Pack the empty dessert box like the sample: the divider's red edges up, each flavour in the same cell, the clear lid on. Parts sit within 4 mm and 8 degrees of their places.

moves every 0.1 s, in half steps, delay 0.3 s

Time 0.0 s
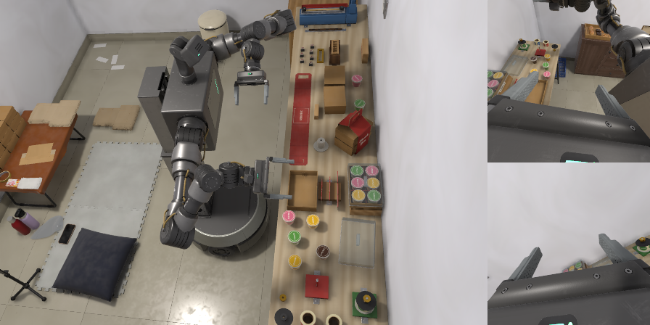C554 R497796437599507490488540409110e392822404 L459803533492550414402512516110e496790640

hold
R500496500 L500496500
R500484500e500484500 L500484500e500484500
R500468500e500468500 L500468500e500468500
R498452502e500454500 L498454500e500454500
R498444502e502444500 L498444502e498448500
R500446502e502446500 L500446502e498450500
R500450500e502450500 L500450500e500452500
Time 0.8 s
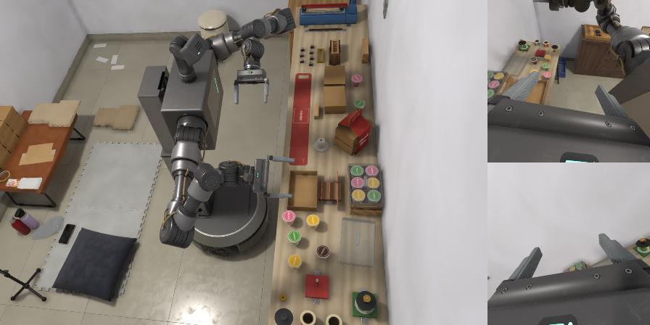C554 R497791437599507490488540409110e393816404 L459799533492550414402512516110e496785640

R500454500e500454500 L500456500e500454500
R500456500e500456500 L500456500e500454500
R500456500e500456500 L500456500e500456500
R500454500e500454500 L500454500e500454500
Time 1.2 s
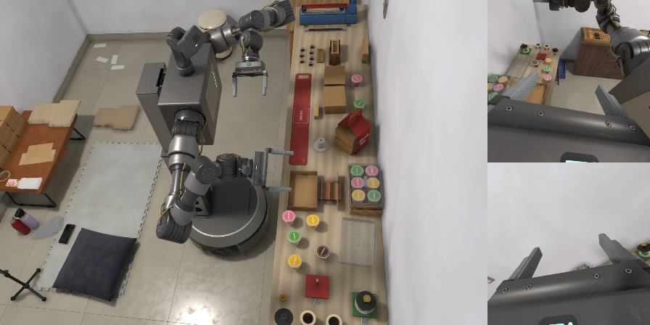C554 R497781437599507490488540409110e393806404 L459788533492550414402511516110e496775640

R500454500e500454500 L498454502e500454500
R500456502e500458500 L498456502e500456500
R500462502e498462500 L500462500e502460500
R498474500e496474502 L500474500e502472500
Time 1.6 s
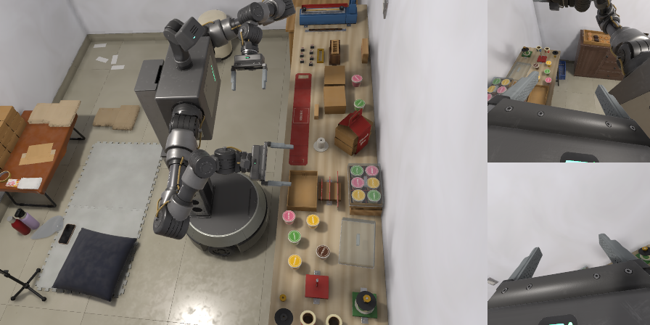C554 R497772437599507490488540409110e393797404 L459779533492550414402511516110e496766640

L500488500
R500498500
hold
hold
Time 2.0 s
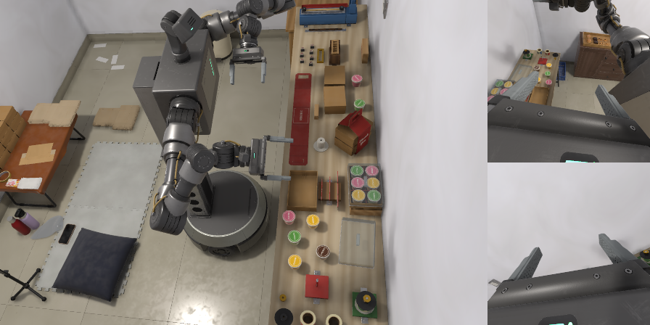C554 R496766437599507490488540409110e392792404 L459773533492550414402512516110e496760640

R500498500
hold
B500500505
B500500517
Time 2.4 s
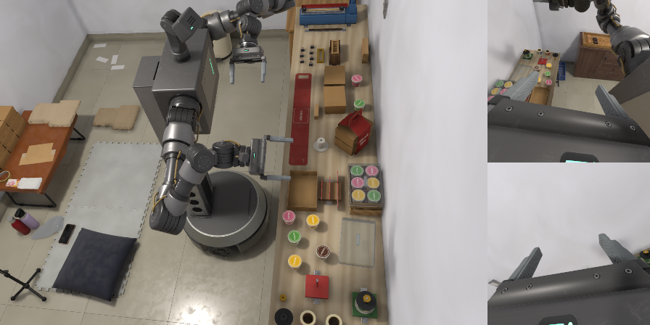C554 R497766437599507490488540409110e392792404 L459773533492550414402511516110e496760640

B500500533
R504498506 L502500504 B500500548
L502500508 B500500559
B500500567
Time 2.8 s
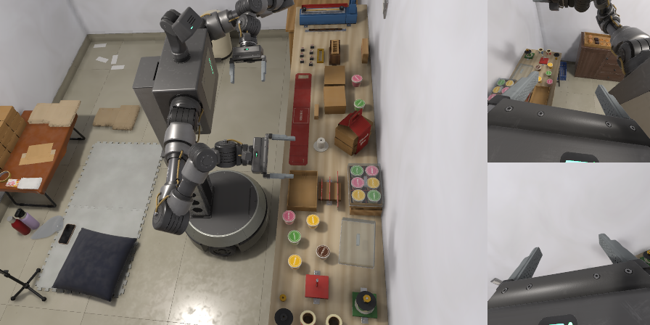C554 R502766441600507494492540409110e400792405 L460773536496550413401512512110e493760645

R500498504 B500500571
B500500574
B500500571
B500500564
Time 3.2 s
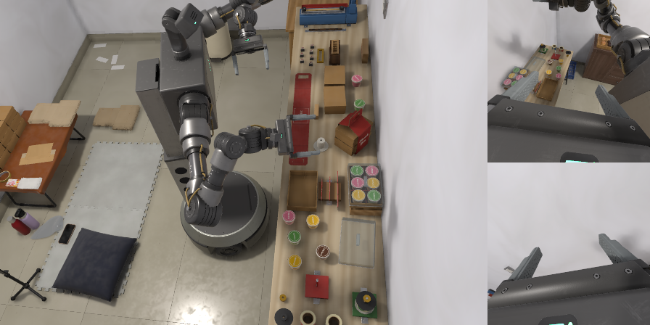C554 R524766467599507513509540409110e430791411 L465773552512550414401511493110e475760665

B500500555
B500500544
B500500530
R498500496 B500500514
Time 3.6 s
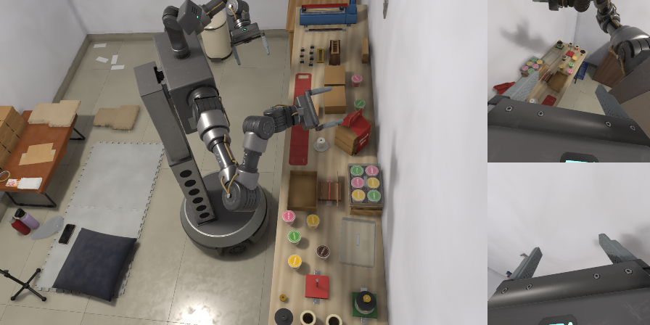C554 R540766497594507532527540412110e459791423 L466773568529550418404511474110e454760681

R498500492 L500500494
hold
hold
hold
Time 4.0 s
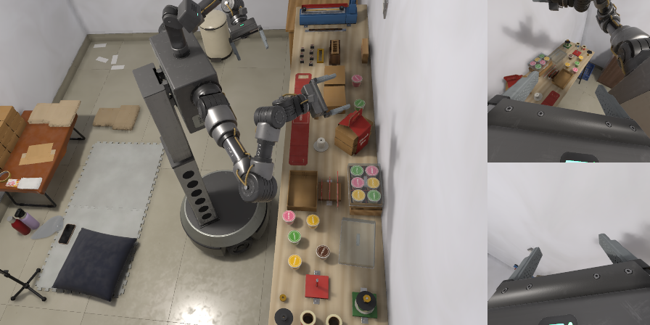C554 R543765505592507537532540414110e467791427 L465773572533550420406511468110e447760685

hold
R500524496494492500495
R502554488488484502486
R505588478484476503500
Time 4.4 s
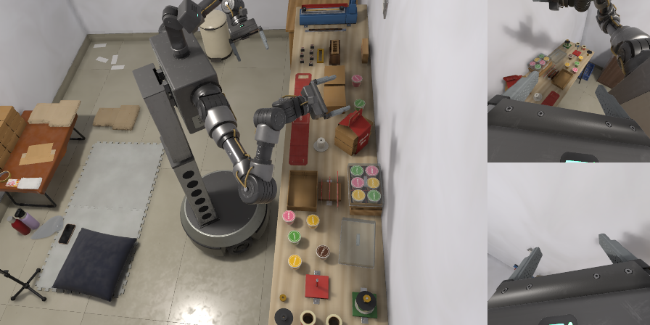C554 R543766505593507537532540414110e467791427 L465773572533550420406511468110e448760684

R507608470480470503482
R505620470476466503500
R503622470474464505491e451588520
R503622472474464505500e456556512
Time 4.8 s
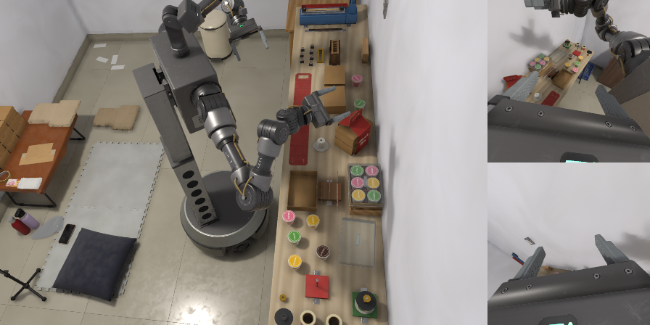C554 R544780501586513549543532416087e460813429 L465773572533550420406512468110e448760684

R503622470474464505491e464532503
R503626468474464503500e474514499
R505622466476466503491
R505624466476466505500
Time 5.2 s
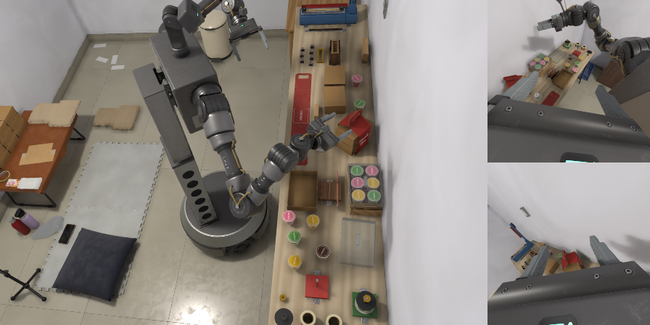C554 R545801496574523563560521423071e453825432 L465773572533550420406512468110e448760684

R503622466474466505491
R501622468474466503500
R503622466474464503491
R503624466474464505500
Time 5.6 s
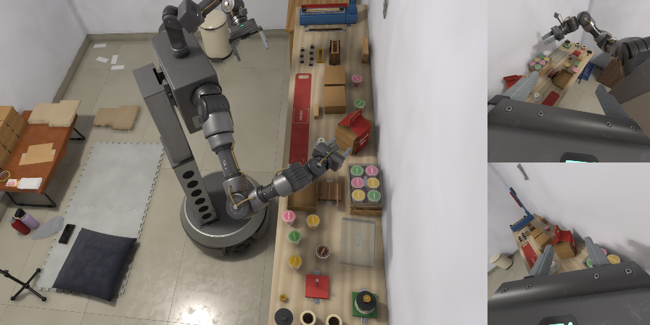C554 R546828488554537575578510438051e450824430 L465773572533550420406512468110e448760684

R505620464474466505491
R503600468478472503500
R501578474482480501500e550462508
R499566480486482503500e549474516
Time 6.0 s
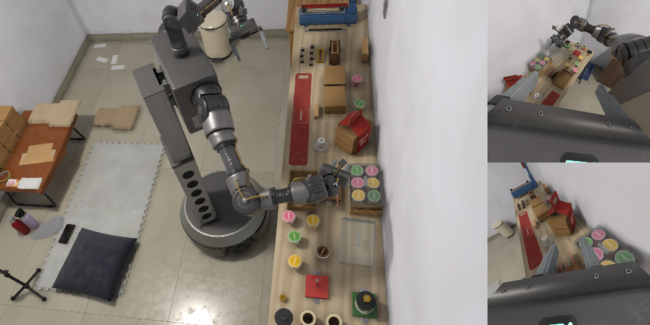C554 R546853482534551579591504458033e459811428 L465773572533550420406512468110e448760684

R497564482486484503491
R499562478486484503500
R499564478486484503500
R501560480486484503500
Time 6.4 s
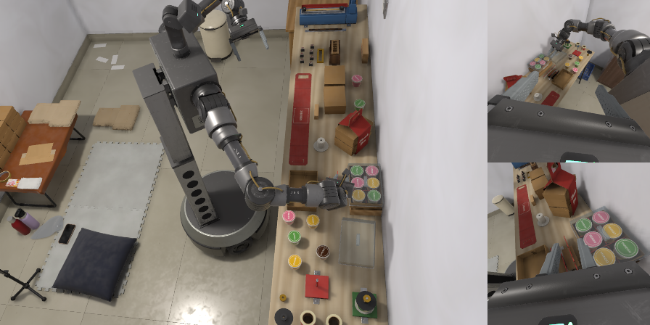C554 R547865478524558577595501469026e467806430 L465773572533550420406512468110e448760684

R501560484488484502500
R499554486488484502500
R501550486488484502497
R501542486490486502500
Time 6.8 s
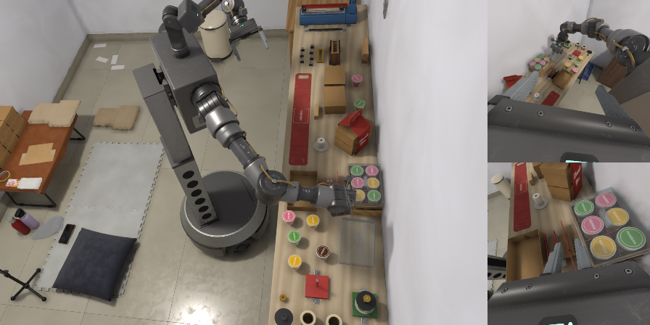C554 R547879473515566574598500481024e480806438 L465773572533550420406512468110e448760684

R500528488492492502500
hold
R496504498498500500500
hold
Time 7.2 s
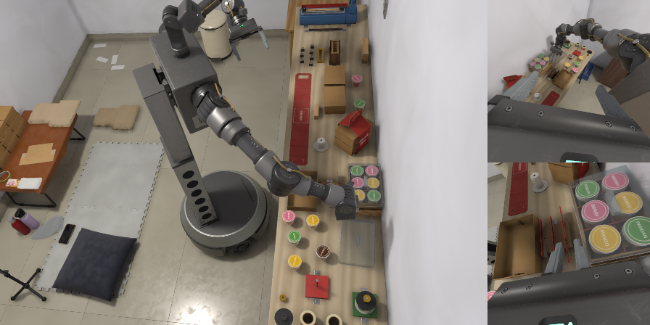C554 R548886471507570571599500490021e489806445 L465773572533550420406512468110e448760684

hold
hold
hold
R498508502
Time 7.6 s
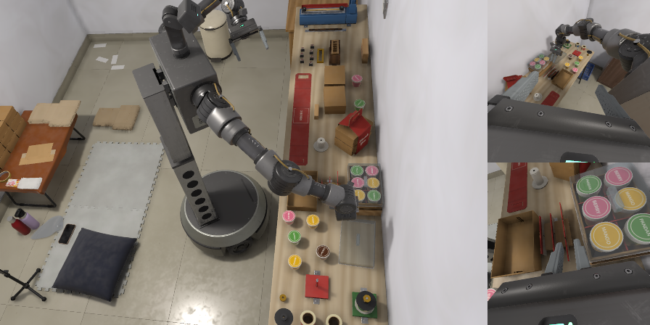C554 R547887470507571570599500490021e489806445 L465773572533550420406512468110e448760684

R494518504e492504494
R488532508e486508491
R486538511500502500500e482510489
R484540511e486514491
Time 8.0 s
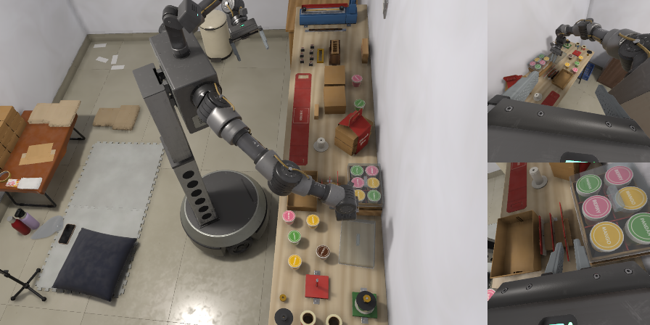C554 R547889471507571570599500490021e489807445 L465773572533550420406511468110e448760684

R488538510e490514496
R490536506e496514502
R494532504e502516508
R498528502e504516510
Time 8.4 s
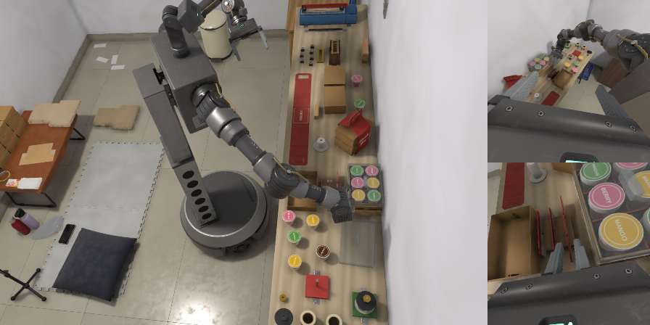C554 R544895473508571570599500489021e486808444 L465773572533550420406512468110e448760684

R500526500e504514510
hold
R500506500
hold
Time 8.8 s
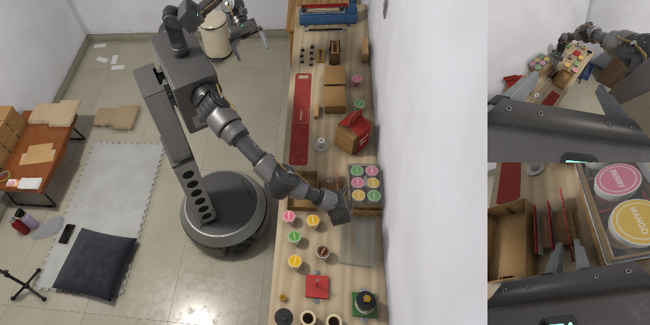C554 R544902473508571570599500489021e486812445 L465773572533550420406511468110e448760684

R500500500500500500479
hold
hold
hold
hold
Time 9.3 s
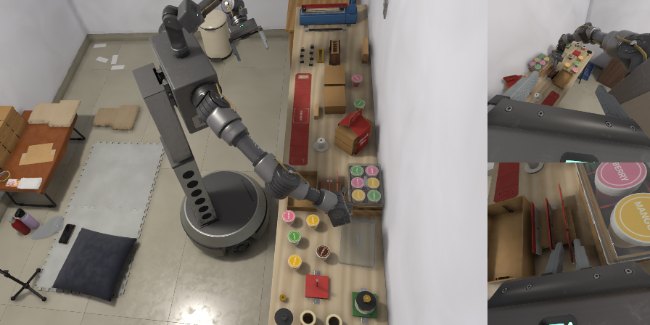C554 R544903473508571570599500489016e487812446 L465773572533550420406512468110e448760684

hold
R498486500
R496470500
R490450500
R476440503
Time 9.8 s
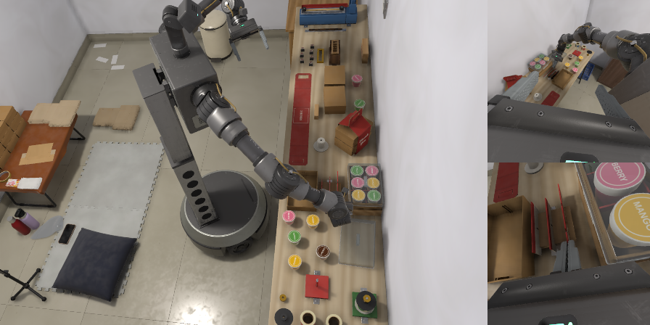C554 R544903473508571570599500489002e487812446 L465773572533550420406512468110e448760684

R444448504500500500500
R416462507
R396480510
R392492512
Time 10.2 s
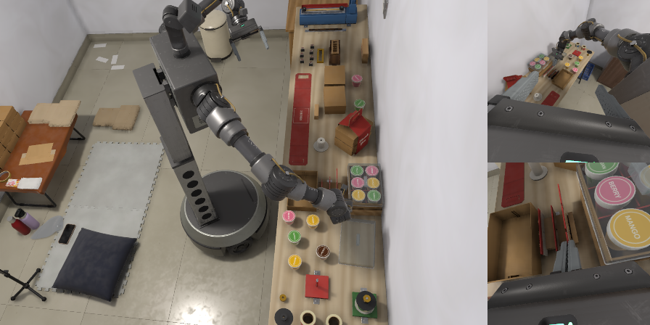C554 R541894473508571570599500489001e480803437 L465773572533550420406511468110e448760684

R388504513
R394508512
R410514510
R434516505
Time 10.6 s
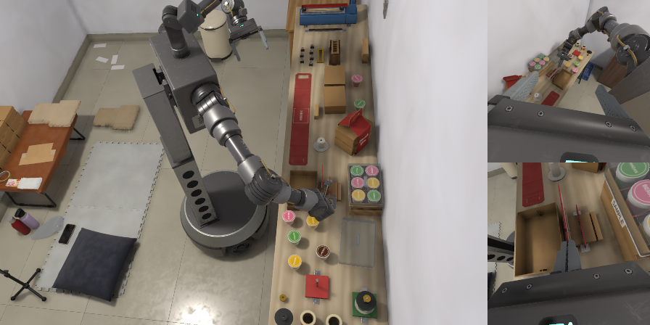C554 R521890475508571570599500489001e469789428 L465773572533550420406512468110e448760684

R462512502
hold
hold
hold
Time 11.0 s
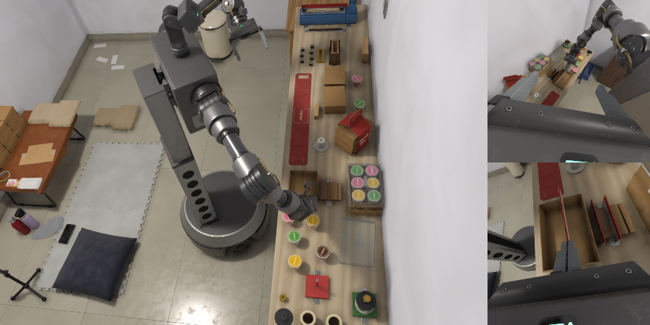C554 R505893476508571570599500488001e467785427 L465773572533550420406512468110e448760684

hold
hold
hold
R504502500496500492500
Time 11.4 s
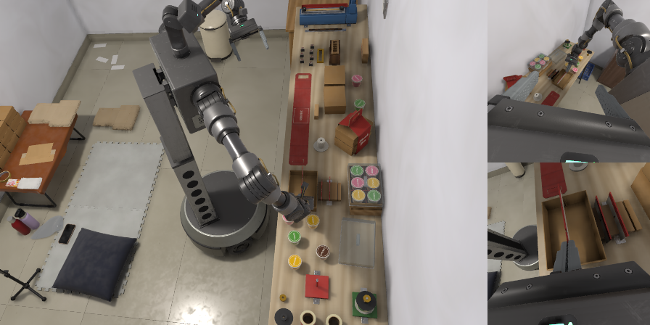C554 R504893477508571570599500489001e467785427 L465773572533550420406512468110e448760684

R506506502491500484500
R502506504491500478500
R498506506493500474500
R494510504499500474500
R494516500503500476500
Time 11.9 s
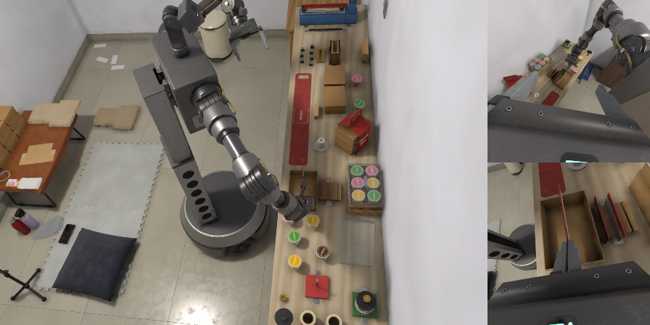C554 R505894477513572568599493489001e467784427 L465773572533550420406512468110e448760684

R496518498
R498514498502500494500
R498508500500498502500
R496506500498498506500
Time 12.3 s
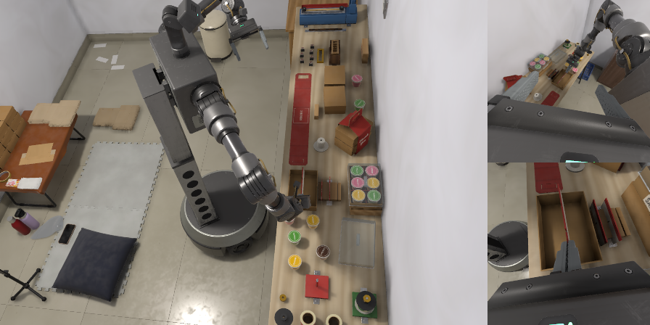C554 R504896477524570568597477489001e466787427 L465773572533550420406512468110e448760684

R494506500500498510500
R494506500501498514500
R496508500501498518500
R500508502503500522500
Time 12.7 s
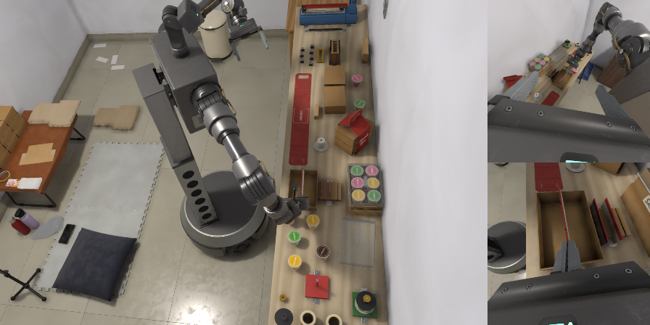C554 R504897477523569568597477490002e467787427 L465773572533550420406512468110e448760684

R506504502503500524500
R508502500503500526500
R506500500503500520500
hold
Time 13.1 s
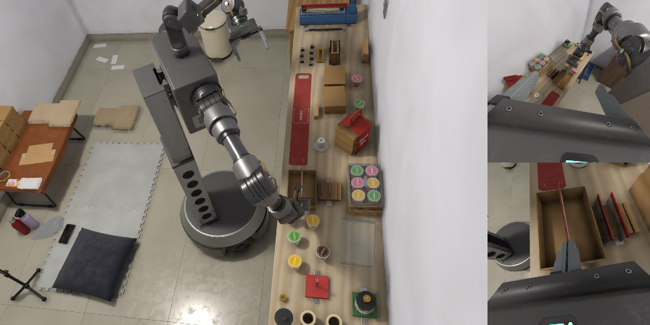C554 R504899477515570569599489490001e467789427 L465773572533550420406512468110e448760684

hold
R500500500
hold
hold
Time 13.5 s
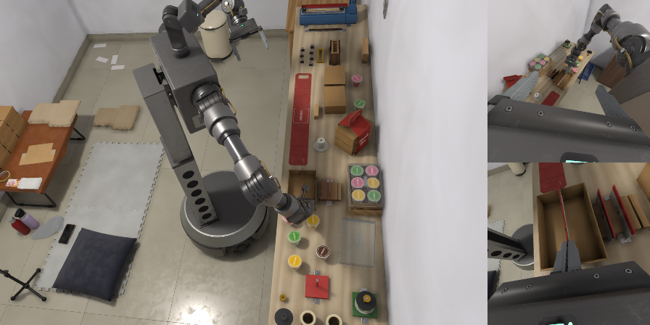C554 R505899477507571570599501490001e468790428 L465773572533550420406512468110e448760684

hold
R500512500
R500522500500500498500
R498526500
R500520500
R500512500
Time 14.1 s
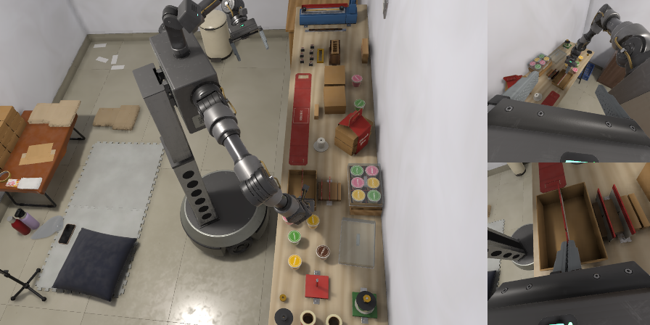C554 R505899477507571570599500490001e468791428 L465773572533550420406512468110e448760684

hold
hold
hold
hold
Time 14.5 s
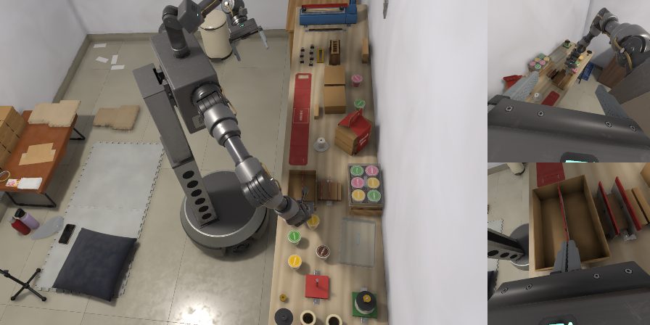C554 R505903477508571571599500490002e469794428 L465773572533550420406512468110e448760684

R500502500500500500512
hold
hold
hold
hold
